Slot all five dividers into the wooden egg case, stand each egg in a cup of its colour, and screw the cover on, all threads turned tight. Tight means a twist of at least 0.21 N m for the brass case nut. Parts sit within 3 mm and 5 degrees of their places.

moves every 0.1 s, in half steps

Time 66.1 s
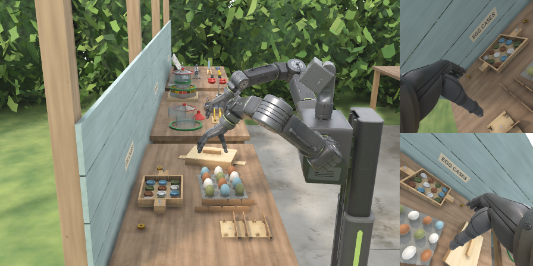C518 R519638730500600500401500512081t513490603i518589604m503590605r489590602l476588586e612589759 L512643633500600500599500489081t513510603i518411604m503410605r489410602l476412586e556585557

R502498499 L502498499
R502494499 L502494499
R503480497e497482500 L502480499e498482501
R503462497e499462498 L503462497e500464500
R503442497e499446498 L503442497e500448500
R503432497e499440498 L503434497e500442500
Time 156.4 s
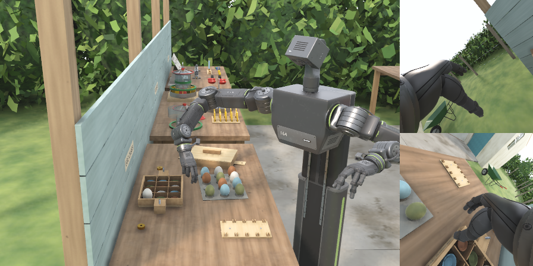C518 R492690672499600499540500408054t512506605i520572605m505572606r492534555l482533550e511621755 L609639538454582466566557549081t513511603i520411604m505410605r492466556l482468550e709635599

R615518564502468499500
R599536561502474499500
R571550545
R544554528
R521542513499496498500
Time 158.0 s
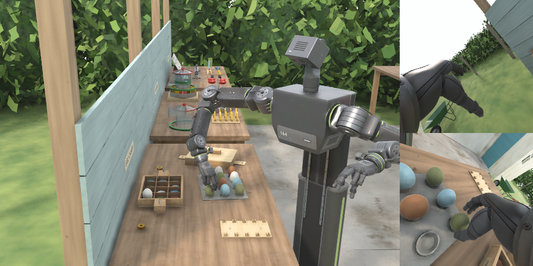C518 R510706683500600501555500416051t512507605i520571605m505571606r492534555l482533550e514622759 L609639538454582466566557549081t513511603i520411604m505410605r492466556l482468550e708635598

R501524502t500504500i500495500m500495500
Rt500504500i500495500m500494500
Rt500504500i500495500m500494500
Rt500504500i500495500m500499500
Rt500504500i499500500
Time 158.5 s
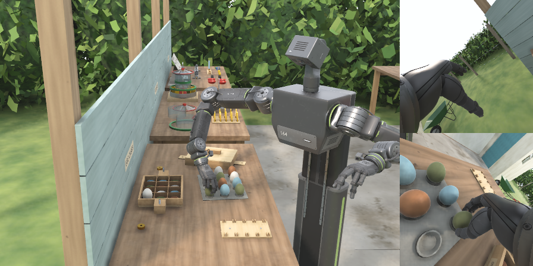C518 R510709683500600501555500416038t512513605i520563606m505564606r492534555l482533550e513623758 L609639538454582466566557549081t513511603i520411604m505410605r492466556l482468550e709635598

Rt500504500
Ri499496499m500495498
Rt501509499i500492499m500492498r500500498l500500498
Rt501514497i499489498m500490497
Ri499491499m500491498r500500497
R500496503t501515497i499491499m500491498l501500498
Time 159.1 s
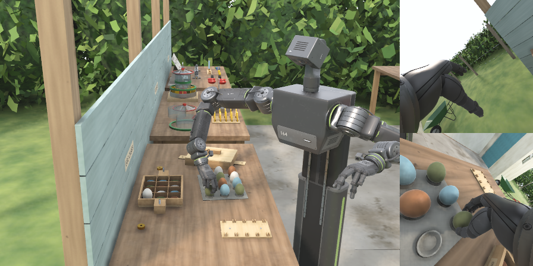C518 R510710683500600501555500416035t513515605i520562605m505563605r492534553l482533548e513623758 L609639538454582466566557549081t513511603i520411604m505410605r492466556l482468550e709635598

R500476503r500500498
R500452503i499491498r500500498l501500498
R501426502r500500498l500500498
R498410501500502500500
R489406506500512500500r500500498l500500498
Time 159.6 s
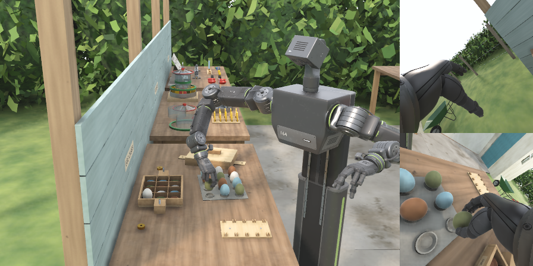C518 R510700683500600501555501416035t513515605i520561605m505562605r492534550l483533545e515619761 L609639538454582466566557549081t513511603i520411604m505410605r492466556l482468550e708635598

R477410513500524500500
R465430521500536500500
R456454526500544500500r499501498l500501499
R450474528500548500500
R449488529500548500500
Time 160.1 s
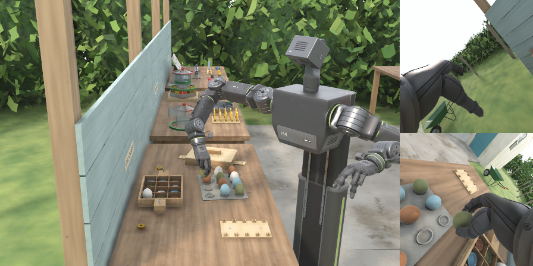C518 R503688687500600501534501406035t513515605i520561605m505562605r492534548l482534543e521612768 L609639538454582466566557549081t513511603i520411604m505410605r492466556l482468550e708635598

R448496528498550501500
R446498529498550501500e520492518
R442500527498550501500
R439498527500550500500
R435498525500550500500
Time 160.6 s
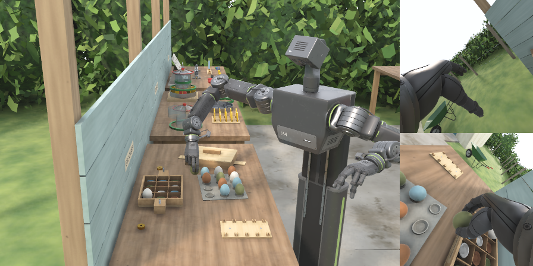C518 R492687692500600500501500400035t513515605i520561605m505562605r491534548l482534543e525610771 L609639538454582466566557549081t513511603i520411604m505410605r492466556l482468550e708635598

R431498523500550500500
R427500521500550500500
R423500520500550503500
R415498516500550503500
R405498514500550503500
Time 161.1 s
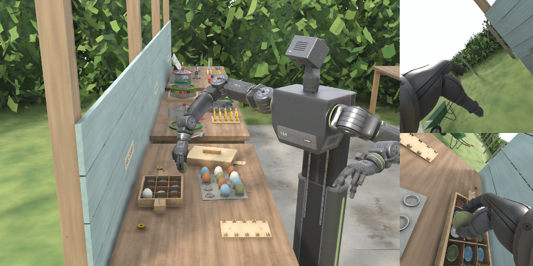C518 R478687696500600500468500405035t513515605i520561605m505562605r491534548l482534543e524610770 L609639538454582466566557549081t513511603i520411604m505410605r492466556l482468550e708635598

R391498509500550500500
R379498504500548500500
R370500496500544500500
R366504489500538503500
R380526487500528503500
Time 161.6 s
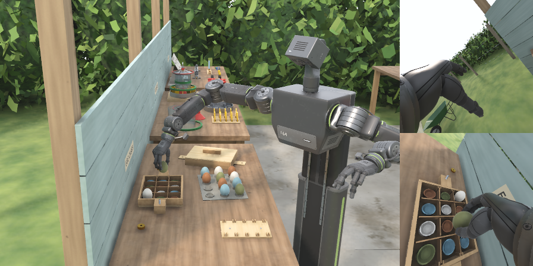C518 R454688697501600500440501420035t513515605i520561605m505562605r491534548l482534543e517616763 L609639538454582466566557549081t513511603i520411604m505410605r492466556l482468550e708635598

R402546485500520503500
R437562490501512502500
R466562494
R489546499
hold
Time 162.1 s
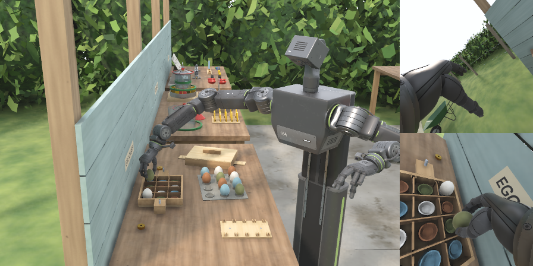C518 R441697695501600500433501426035t513515605i520561605m505562605r491534548l482534543e510624753 L609639538454582466566557549081t513511603i520411604m505410605r492466556l482468550e709635599

R501510502
hold
hold
hold
R502510499
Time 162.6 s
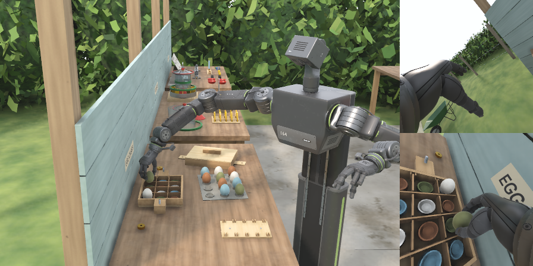C518 R441699695500600500433500426035t513515605i520561605m505562605r491534548l482534543e510624753 L609639538454582466566557549081t513511603i520411604m505410605r492466556l482468550e709635598

R502522496498500501500
R502530496
R502532499
R501530502t500516497i499493499m500493499r500501499l500501499
R503526500
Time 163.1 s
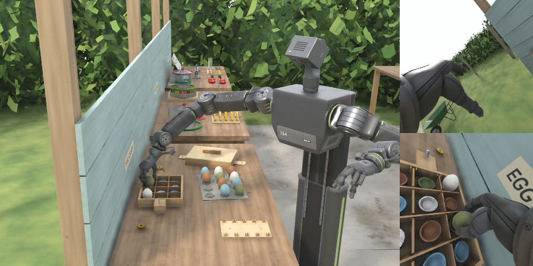C518 R441705694500600500433500426035t512515605i520562605m505563606r491535547l482534543e509627751 L609639538454582466566557549081t513511603i520411604m505410605r492466556l482468550e709635598

R503518500
hold
hold
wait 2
R500498500t501512498i500494499m499494498r500501500
Rt500504500i500498500m500498500
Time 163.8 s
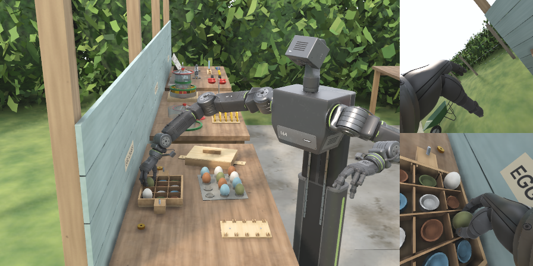C518 R441707694500600500433500426035t512515605i520562605m505563606r491535547l482535542e509628750 L609639538454582466566557549081t513511603i520411604m505410605r492466556l482468550e708635598

R500496500t500499500i500501500m500501500r500499500
R501490502t500499500i500502500m500502500r500499500
R503470500t500499500i500503500m500502500
R504446502t500498500i500503500m500503500
R513422510t500495500i500506500m500506500r500500501l500500501
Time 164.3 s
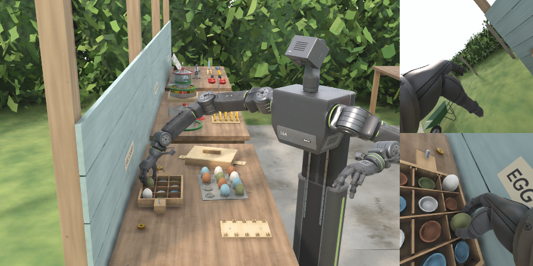C518 R441703694500600500433500426040t511512605i521565606m505565606r492535547l482535542e509626751 L609639538454582466566557549081t513511603i520411604m505410605r492466556l482468550e709635598

R528412521500496500500t501499500i499502500m500502500r500499503l500499503
R556426542500490500500t501495500i499506500m500505500r500499506l500498505
R582448562500484500500t501498500i500503500m500502500l500499503
R608472574500480500500t501497500i500504500m500504500
R623488577499478498500m500502500r500500502l501500501e574434577
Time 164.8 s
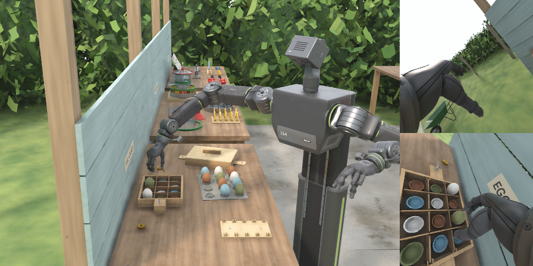C518 R451691702499600500438499421051t512508605i520571606m505571606r492534553l481533547e517616764 L609639538454582466566557549081t513511603i520411604m505410605r492466556l482468550e709635599

R634496571500478497500m500502500r500500502e576438567
R640498563500478497500t500499500m500501500l500500501e581440560
R644500552500478497500m500500499r500500502l500500501e584446555
R648500544499476498500i500501500l500500501e582452546
R650500532499476498500l500500501e579454539
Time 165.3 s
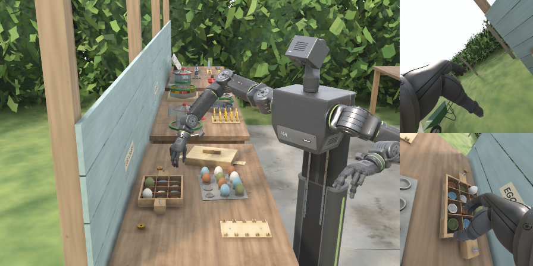C518 R475690713499600500449500414053t513506605i520572606m505572605r492534555l482533548e533604775 L609639538454582466566557549081t513511603i520411604m505410605r492466556l482468550e708636598

R651502520499476498500m500501500l500500501e572456531
R641518511500478497500l500500501e555468522
R625534503500482497500
R589552502500486497500
R554556500l501500501
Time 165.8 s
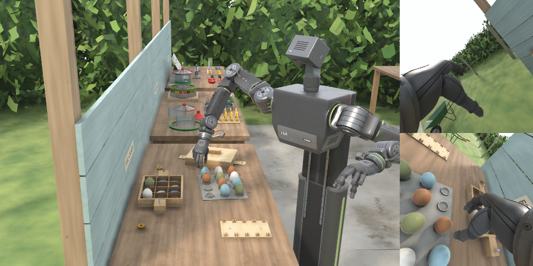C518 R503694717499600500463500407054t513506605i520573606m505573605r492534556l482533549e542598779 L609639538454582466566557549081t513511603i520411604m505410605r492466556l482468550e709635598

R526544500
hold
hold
R503504500
hold
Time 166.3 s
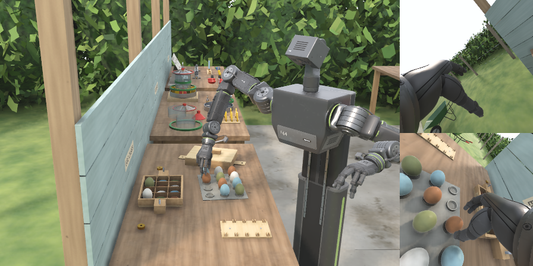C518 R506700717500600500465500406054t513506605i520573606m505573605r492534556l483533550e540600779 L609639538454582466566557549081t513511603i520411604m505410605r492466556l482468550e709635598

hold
R501514502
R501528502i500499500m500499500
R501538502t500503500m500498500r500500499
R501542502t500501500
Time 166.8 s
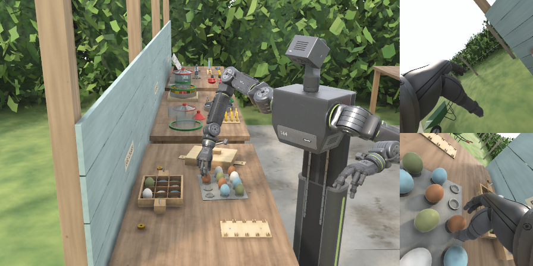C518 R507702717500600500465500406054t513506605i520572606m505573605r492534556l483533550e538602778 L609639538454582466566557549081t513511603i520411604m505410605r492466556l482468550e709635598

R498540501t500503500i500496500m500495500
R500536500t500503500m500495500
R500524500i500496500m500495500
Rt500504500i500496500m500495500
Ri500495500m500495500
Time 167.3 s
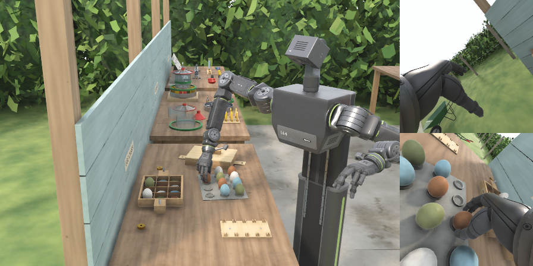C518 R507709717500600500465500406044t513510605i520568606m505566605r492534555l482533550e535607777 L609639538454582466566557549081t513511603i520411604m505410605r492466556l482468550e709635598

Rt500504500i500495500m500495500
Rt500504500i500494500m501500500
Rt500500499i500494500m500501500
Rt500503499i500498499m500497499
Rt500508499i499496499m500494499r500500499l500500499
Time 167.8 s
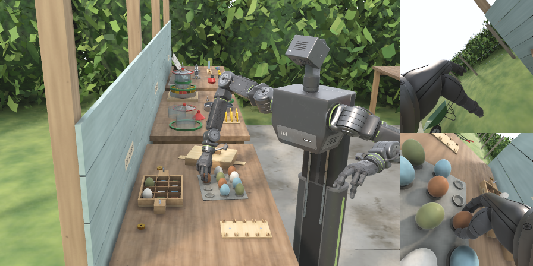C518 R507710717500600500465500406038t513512604i520563606m505564605r492534555l482533550e535607777 L609639538454582466566557549081t513511603i520411604m505410605r492466556l482468550e709635598

Rt500509499r500500497l500500498
Rt501510499i499495499m500495499
R500496503t501510499i499494499l500500498
R501476502r500500498l501500498
R501450502r500500498
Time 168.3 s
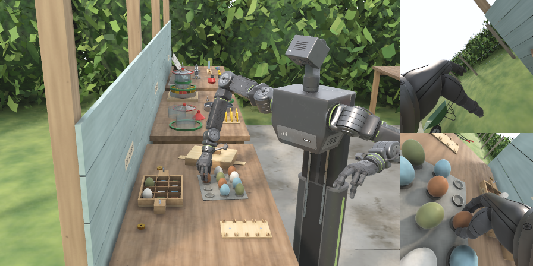C518 R507709717500600500465500406036t513514604i520562605m505563605r492534552l482533547e536606777 L609639538454582466566557549081t513511603i520411604m505410605r492466556l482468550e709635598

R501424502i500495499r500500498l500500498
R499408498
R492400494500502500500t501512498i500494499m500494498r500500498l500500498
R479400487500504500500t501513498i499493499m500493498r500500498
R450418471500508500500t501515497r500501498l500501498e500462490
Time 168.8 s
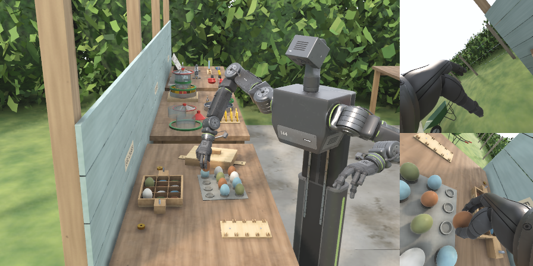C518 R505692716500600500464500407036t513514605i520562605m505563605r492533549l482533545e544596780 L609639538454582466566557549081t513511603i520411604m505410605r492466556l482468550e709635598

R421440454500512500500e460480476
R395464439500516500500e428506466
R380482430500520500500r499501499l500501499
R375492427498522501500
R372498427498524501500
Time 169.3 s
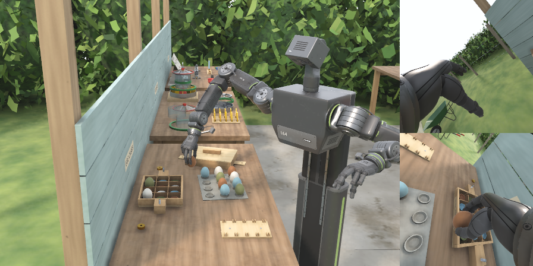C518 R489684707501600501456501410036t513514604i520562605m506563605r492535548l482535543e532598774 L609639538454582466566557549081t513511603i520411604m505410605r492466556l482468550e708635598

R372498427498522501500
R371498428498522501500
R371498428500522503500
R371500428500524503500
R373506428500522503500
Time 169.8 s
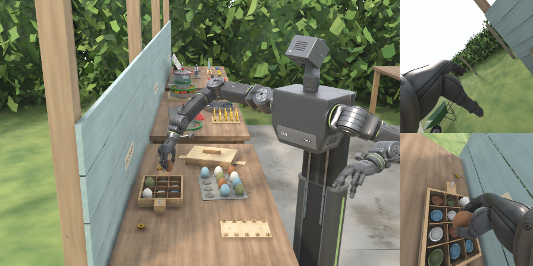C518 R461684691501600500442501418036t513514604i520562605m506563605r491535547l482535543e518614764 L609639538454582466566557549081t513511603i520411604m505410605r492466556l482468550e709635598

R380516430500522503500
R403540442500518503500
R429564458
R457574476500508503500
R480572488
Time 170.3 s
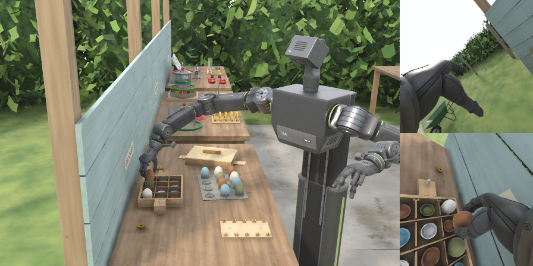C518 R443692681501600500433500425036t513514604i520562605m506563605r491535547l482535543e508629749 L609639538454582466566557549081t513511603i520411604m505410605r492466556l482468550e709635599

R492552496
R499528498501500502500
R500510500t501512498r500501500
Rt501509499i499495499m500495499
hold
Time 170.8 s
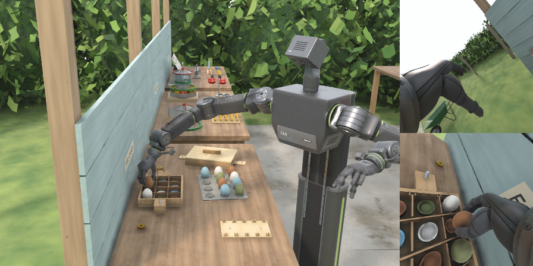C518 R441699680500600500433500426036t513514604i520562605m506563605r491535547l482535543e508632747 L609639538454582466566557549081t513511603i520411604m505410605r492466556l482468550e709635599

hold
R503512500
R503524500
R503532500
R503532500
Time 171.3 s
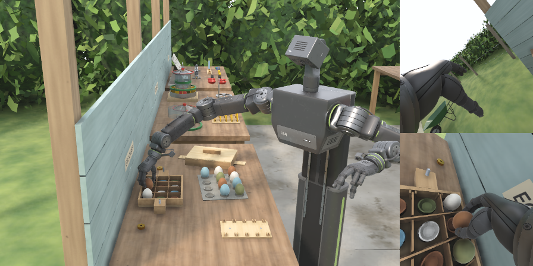C518 R441702680500600500433500426036t513513605i520562605m506563605r491536547l482535543e507633746 L609639538454582466566557549081t513511603i520411604m505410605r492466556l482468550e709635599

R503530500
R503528500
hold
R501510502
hold
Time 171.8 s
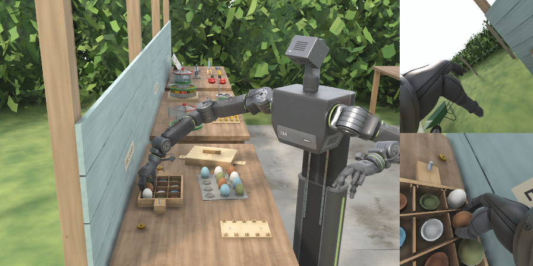C518 R441707680500600500433500426036t513513605i520562605m506563605r491536547l482535543e507635744 L609639538454582466566557549081t513511603i520411604m505410605r492466556l482468550e709635599

hold
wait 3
Rt500505499i500498499m500497499
R501498502t499500500i500499500m500499500
R501496502t500499500i500501500m500501500
R501490502t500499500i500502500m500502500
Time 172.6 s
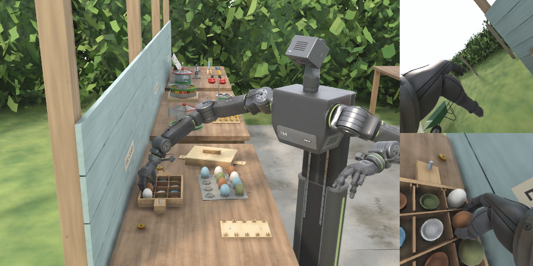C518 R441707680500600500433500426038t513512605i520563605m506563605r491536547l482535543e507636744 L609639538454582466566557549081t513511603i520411604m505410605r492466556l482468550e709635599

R501470502t500498500i500503500m500503500
R504446502t500497500i500503500m500503500
R515424511t500494500i500507500m500507500r500500501l500499503
R530414524t500499500i500503500m500503500r500498505
R554426546t500498500i500505500m500504500r500499504l501498505
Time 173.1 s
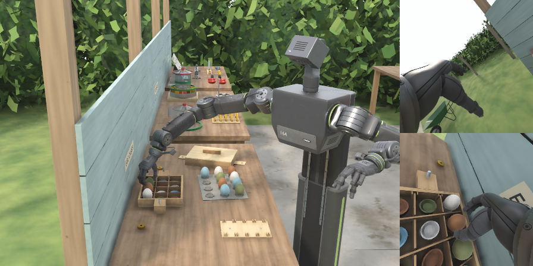C518 R443697681500600500433500426049t513508605i520569605m506570605r491535549l481534545e508630749 L609639538454582466566557549081t513511603i520411604m505410605r492466556l482468550e709635599

R579446567500498500500t500499500l500500503
R600470584500496500500m500502500r500500502l500500502
R610486593l500500501
R616494596499496498500m500501500r500500502l500500501e565402573
R617498598500496497500r500500502
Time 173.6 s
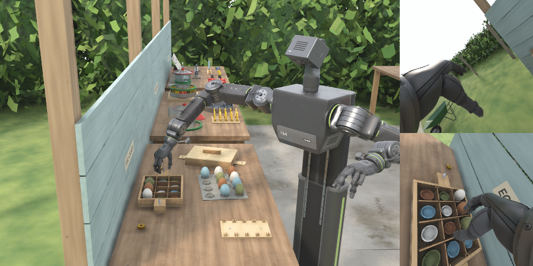C518 R460690696498600500434499425052t513507605i520572605m506572605r491534553l481533548e518613765 L609639538454582466566557549081t513511603i520411604m505410605r492466556l482468550e709635599

R619500597l501500501
R619500597500496497500t500499500i500501500
R619500597r500500501
R619500597m500501500
R619500597499496498500l500499501
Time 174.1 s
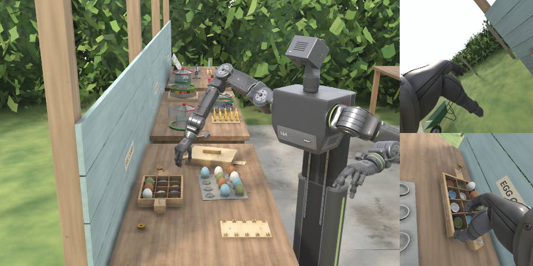C518 R482690715499600501436500423053t513506605i520573605m506572605r491534555l482533549e533596774 L609639538454582466566557549081t513511603i520411604m505410605r492466556l482468550e708635598

R617504595
R609520589
R598536578500498497500
R570552556500498497500
R544558534
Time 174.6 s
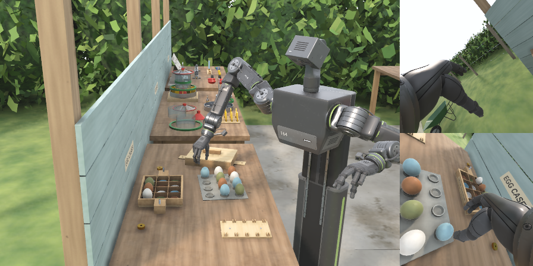C518 R502694732499600500437499422054t513506605i520573605m506573605r491534555l482532550e547590779 L610639538454582466566557549081t513511603i520411604m505410605r492466556l482468550e708635598

R521546516
hold
hold
hold
hold
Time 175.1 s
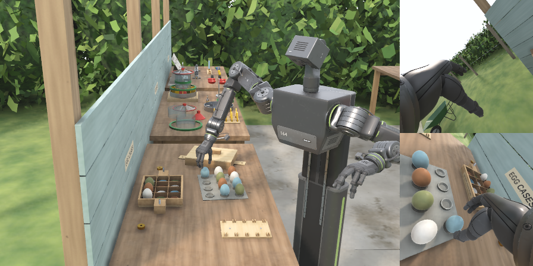C518 R505700734500600500437500422054t513506605i520573605m506573605r491534555l482532550e549595781 L609639538454582466566557549081t513511603i520411604m505410605r492466556l482468550e708635598

hold
hold
hold
R499500498
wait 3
R500520500
R500540500t500503500i500497500m500497500
R500554500t500505500i500495500m500495500
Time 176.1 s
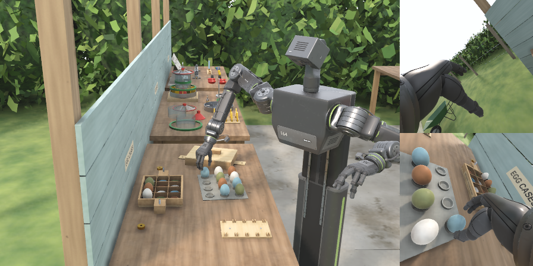C518 R505702733500600500437500422053t513506605i520572605m506572605r491534555l482532550e549598782 L609639538454582466566557549081t513511603i520411604m505410605r492466556l482468550e708636598

R500554500i500495500
R500538500t500504500i500495500m500495500
Rt500504500i500495500m500495500
Rt500504500i500495500m500495500
Rt500504500i500495500m500495500
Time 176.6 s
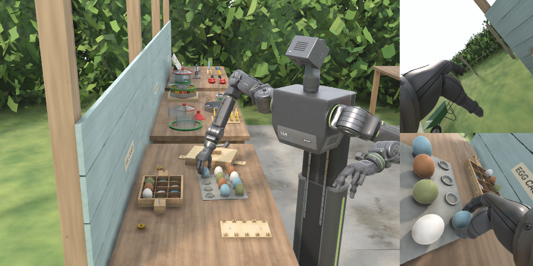C518 R505709733500600500437500422038t513513605i520564605m506564605r491534555l482532550e549606783 L609639538454582466566557549081t513511603i520411604m505410605r492466556l482468550e708635598

Rt500504500i499500500m500495500
R500500500t500503500i500499500m500498500
Rt500509498i499496499m500496498r500500499l500501498
Rt501515497i499492499m499494498r500500498l501500498
Rt500512498i499494499l501500498
Rt500513498i500492499m500493498r500500498l501500498
R500496500r500500498
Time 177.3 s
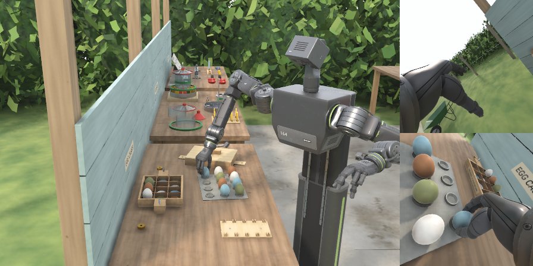C518 R505710733500600500437500422035t513515604i520563605m505563605r492534553l482533548e549606783 L609639538454582466566557549081t513511603i520411604m505410605r492466556l482468550e708636598

R500476500m500492498r500500498l501500498
R500450500t501514497i499493499r500500498l500500498
R501422502t501515497r500500498
R500402500r500500498l500500498
R500390500r500500498
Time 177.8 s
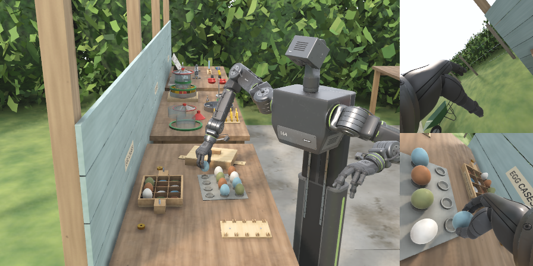C518 R504702734500600500437500422035t513515604i520562605m505562605r492534550l482533545e549595781 L609639539454582466566557549081t513511603i520411604m505410605r492466556l482468550e708636598

R502384499r500501498l500501498
R500384497e486354421
R502386496
R502400496
R502420496t502515497r500501499l500501500
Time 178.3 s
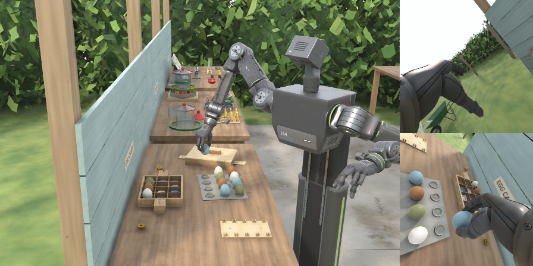C518 R505677734500600501437500422035t513515604i520562605m505563605r492535548l482534543e547568767 L609639538454582466566557549081t513511603i520411604m505410605r492466556l482468550e708636598

R500448497
hold
hold
hold
hold
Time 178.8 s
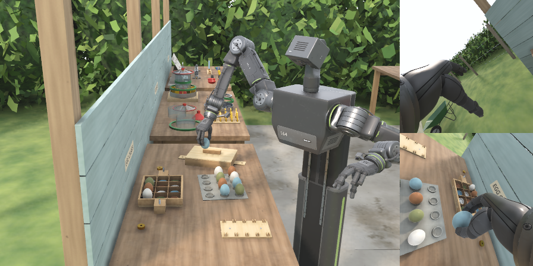C518 R504671733500600500438500422035t513515604i520562605m505562605r492536547l482535543e548561761 L609639538454582466566557549081t513511603i520411604m505410605r492466556l482468550e708635598

hold
hold
Re517510520
Re533522537
Re544530547
Re544532544
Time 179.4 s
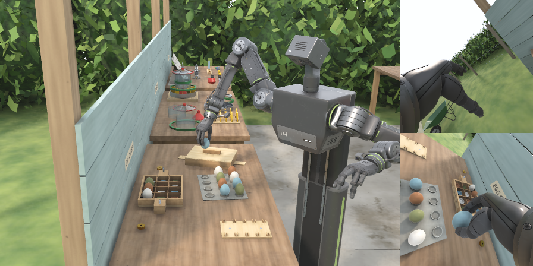C518 R505671733500600500438500422035t513515604i520562605m505562605r492536547l482535543e551563765 L609639538454582466566557549081t513511603i520411604m505410605r492466556l482468550e708635598

Rt500515497i499492498e539532538
Re535530533
R500498500e530528530
Re529528528
R500498500500500500500e527528527
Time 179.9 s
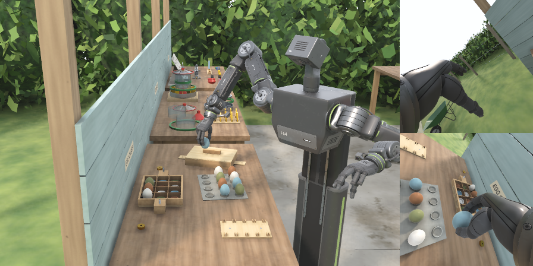C518 R505671733500600500438500422035t513515604i520562605m505562605r492536547l482535543e558569772 L609639538454582466566557549081t513511603i520411604m505410605r492466556l482468550e709635598

Re528530524
Re528532524
Re532534526
Re534544529
Re540554532
